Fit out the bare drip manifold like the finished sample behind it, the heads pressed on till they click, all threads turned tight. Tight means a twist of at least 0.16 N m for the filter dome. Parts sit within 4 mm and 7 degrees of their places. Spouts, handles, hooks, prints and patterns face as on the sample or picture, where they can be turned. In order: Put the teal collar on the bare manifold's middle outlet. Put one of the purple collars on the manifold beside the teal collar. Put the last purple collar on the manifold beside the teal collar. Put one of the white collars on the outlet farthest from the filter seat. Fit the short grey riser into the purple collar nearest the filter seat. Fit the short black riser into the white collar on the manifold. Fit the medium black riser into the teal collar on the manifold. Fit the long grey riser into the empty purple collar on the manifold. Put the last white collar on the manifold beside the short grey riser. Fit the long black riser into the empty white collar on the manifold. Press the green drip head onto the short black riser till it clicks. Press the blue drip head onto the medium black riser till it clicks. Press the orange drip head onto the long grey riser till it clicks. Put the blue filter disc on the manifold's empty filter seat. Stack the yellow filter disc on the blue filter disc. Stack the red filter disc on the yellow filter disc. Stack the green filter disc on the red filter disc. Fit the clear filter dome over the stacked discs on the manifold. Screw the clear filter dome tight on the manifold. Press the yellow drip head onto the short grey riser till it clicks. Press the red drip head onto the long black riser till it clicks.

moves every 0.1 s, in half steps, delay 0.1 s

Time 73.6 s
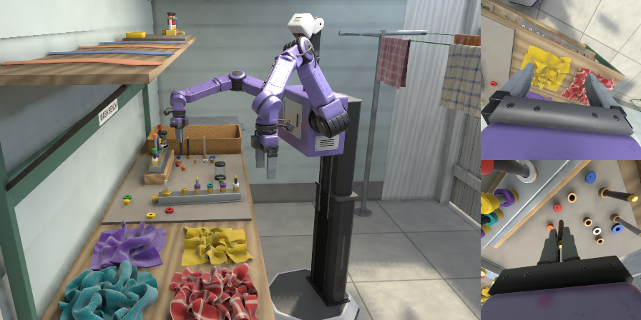C519 R422644740500600501542500591011e494572779 L518614552500600500528500404094e550526622

R550480383
R552484382
R551486381
R549488382
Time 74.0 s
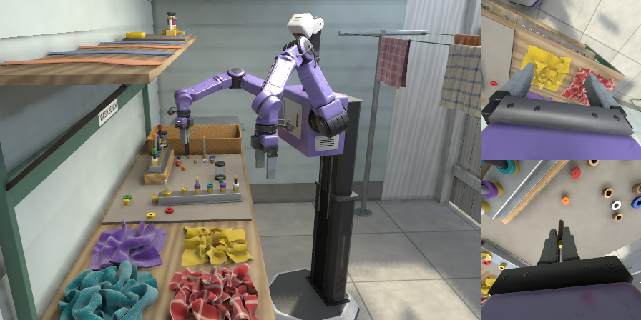C519 R432640718500600501542499591011e491568773 L518614552500600500528500404094e550526622

R549490382
R552492382
R552496382
R550496383
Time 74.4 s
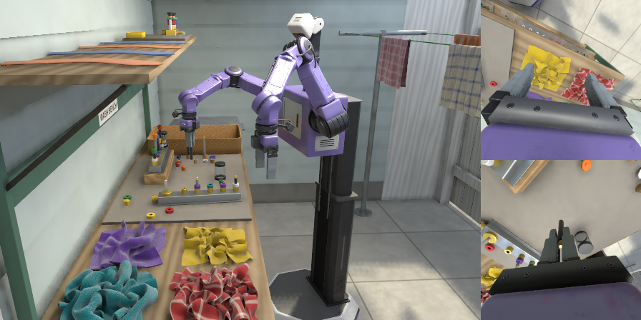C519 R441638696500600501542499591011e486566762 L518614552500600500528500404094e550526622

R549498382
R551500381
R551502381
R551504381
